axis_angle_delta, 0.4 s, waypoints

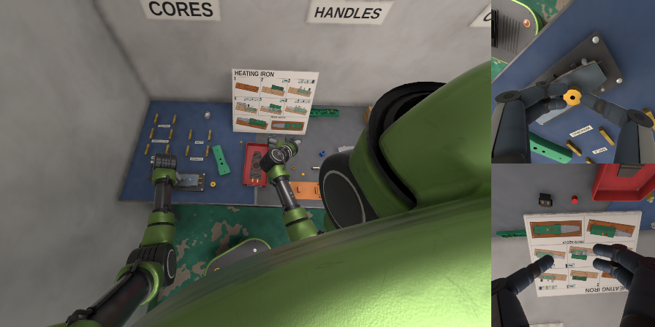R 477 -430 150, 72 -39 -57, 46 89 -3, 53, tips 0 -36 133, 12 35 134, -12 35 134. L 575 80 48, -6 -1 -100, 95 30 -7, 15, tips 0 17 129, 12 -15 130, -12 -15 130. Base. Head -28 63. Camera 89 -30 945, 39 -21 -89, -48 -88 0

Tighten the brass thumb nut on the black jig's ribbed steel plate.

right position: 0.0 0.0 0.0; gripper: 5.3; thumb: 0.0 -0.1 0.0; index: 0.0 -0.1 0.0; middle: 0.0 0.0 -0.1
left position: 0.0 0.0 0.0; rotation: 0.00 -0.06 -1.00 19.3; gripper: 0.1; thumb: 0.0 -0.7 -0.3; index: 0.0 0.2 -0.1; middle: 0.0 0.3 -0.1
base: 0.0 0.0 0.0
